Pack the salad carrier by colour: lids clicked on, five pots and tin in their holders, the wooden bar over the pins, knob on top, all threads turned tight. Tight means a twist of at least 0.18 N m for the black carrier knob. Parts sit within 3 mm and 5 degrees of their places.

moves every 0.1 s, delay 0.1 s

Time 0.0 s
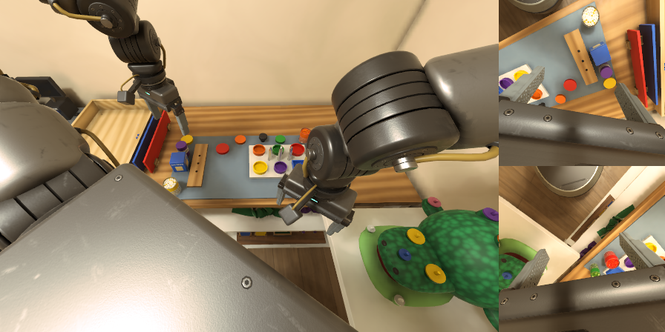C553 R531602292500600500418500557110e587510280 L444595359500600500418500557110e394501331 E535554

hold
B500500502
B500500506
B500500513
B500500520
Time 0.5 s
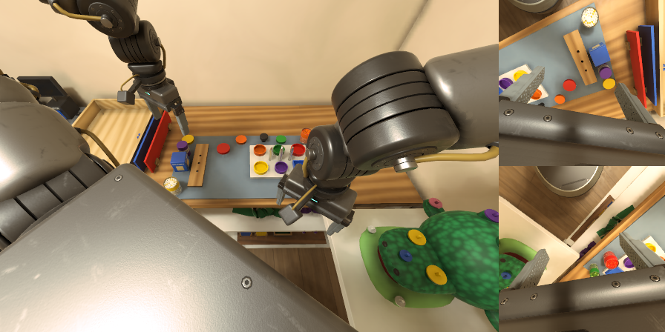C553 R531602292500600500418500557110e587510279 L443595359500600500418500557110e394501332 E535554

B500500527
B500500532
L499500499 B500500539
B500500545
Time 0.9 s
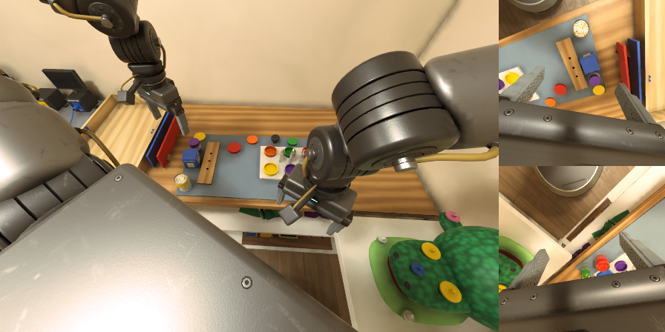C553 R531602292500600500418500557110e587510280 L444595359500600500418500557110e394501331 E535554

L499500499 B500500551
R499500500 B500500556
B500500561
B500500566
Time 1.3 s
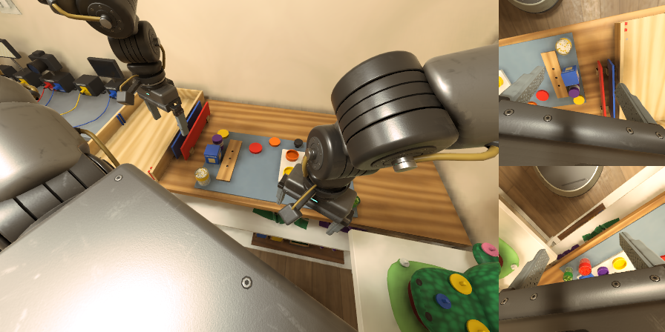C553 R531602292500600500418500557110e588510278 L443595358500600500418500557110e396501333 E535554

L499499500 B500500570
B500500574
B500500578
L500500499 B500500581
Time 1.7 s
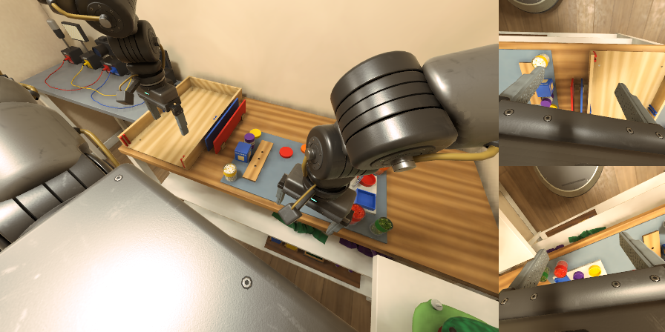C553 R531602292500600500418500557110e587510280 L443595359500600500418500557110e393501331 E535554

B500500583
B500500585
B500500588
B500500589
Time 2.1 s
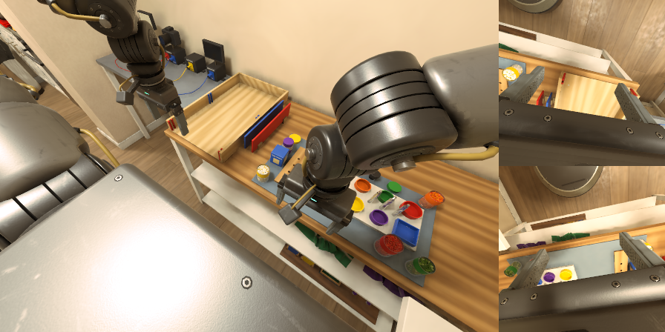C553 R531602292500600500418500557110e589510277 L443595358500600500418500557110e396501334 E535554

L499500499 B500500589
B500500592
B500500591
B500500590
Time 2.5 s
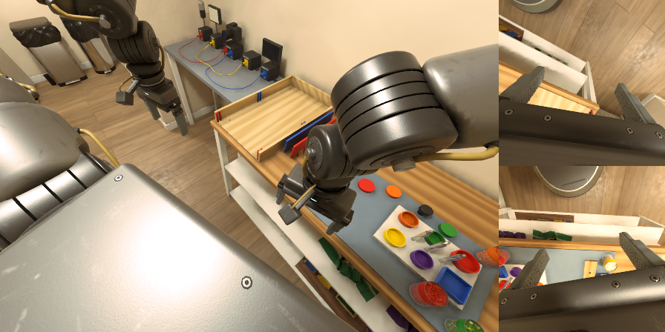C553 R531602292500600500418500557110e589510277 L443595358500600500418500557110e396501334 E535554

B500500589
B500500587
B500500584
B500500582
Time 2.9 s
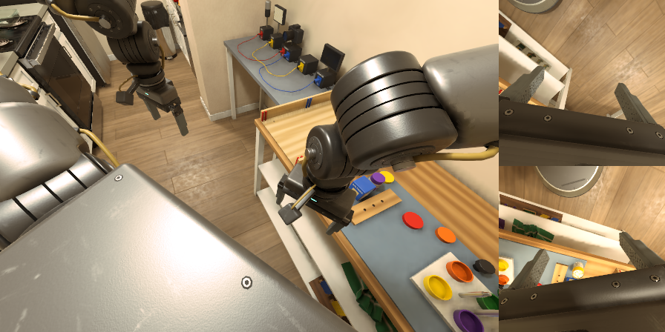C553 R531602292500600500418500557110e587510280 L443595358500600500418500557110e393501331 E535554

B500500580
B500500575
B500500571
L501499500 B500500567
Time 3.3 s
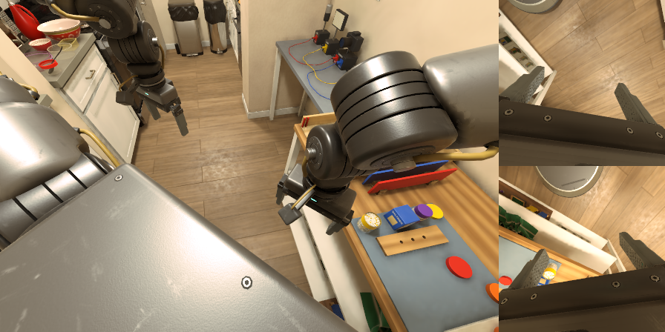C553 R531602292500600500418500557110e588510277 L443595358500600500418500557110e396501333 E535554

B500500563
B500500557
B500500552
B500500547
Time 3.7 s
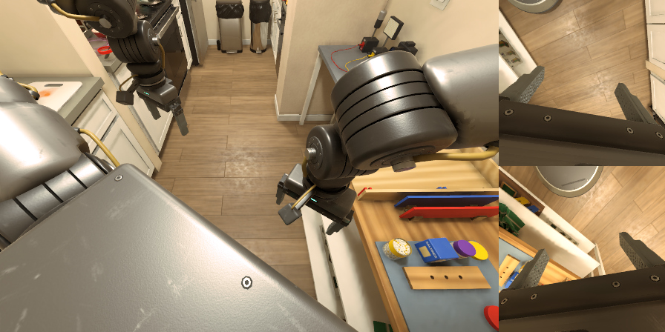C553 R531602292500600500418500557110e587510280 L443595359500600500418500557110e393501331 E535554

L501500500 B500500541
B500500536
B500500530
L501499500 B500500523
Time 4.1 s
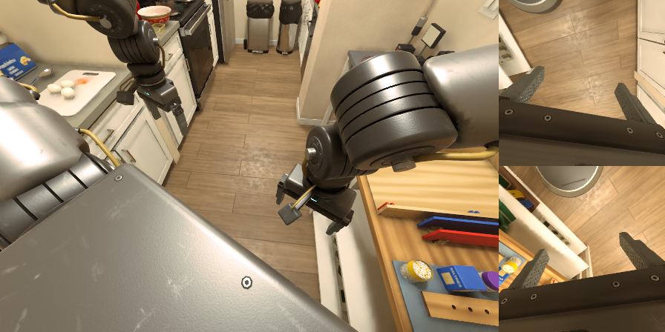C553 R531602292500600500418500557110e588510279 L443595359500600500418500557110e394501332 E535554

B500500515
R501500499 L502500500 B500500509
B502500503
B512500500
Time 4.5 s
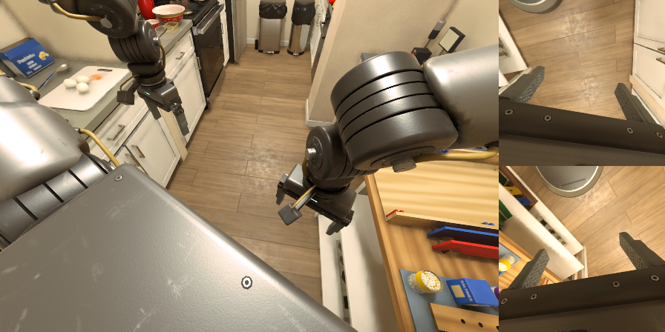C553 R531602292500600500418500557110e587510280 L444595359500600500418500557110e394501331 E535554

B526500499
B542500499
L504502505 B553500499
B561500499
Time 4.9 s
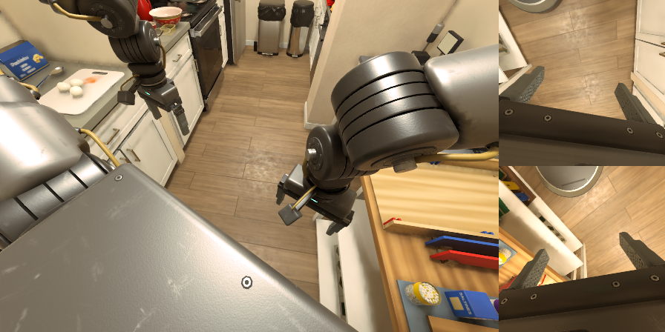C553 R531602292500600500418500557110e586510279 L444595359501600501418500557110e393501330 E535554

B561500499
R500499499 B558500499
B550500499
B538500499
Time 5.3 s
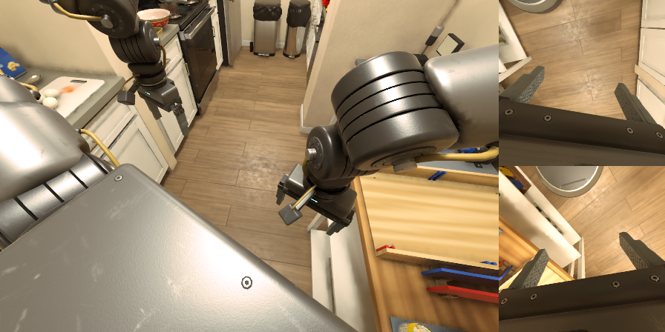C553 R531602291500600500418500557110e585510277 L443595359500600500418500557110e392500329 E535554

B523500500
B509500498
B501500492
B499500480
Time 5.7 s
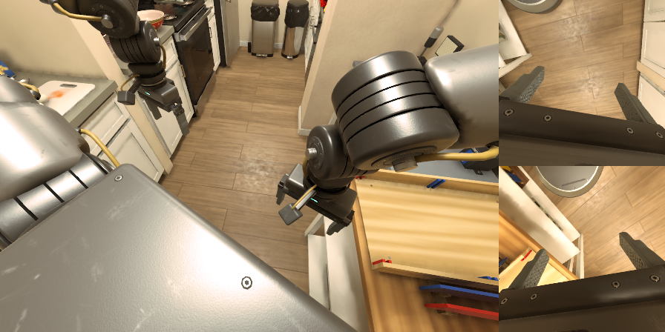C554 R531602291500600499418500557110e586510278 L443595358500600499418500557110e393500330 E535554

B499500467
L504500502 B500500455
R504501502 B500500445
B500500436
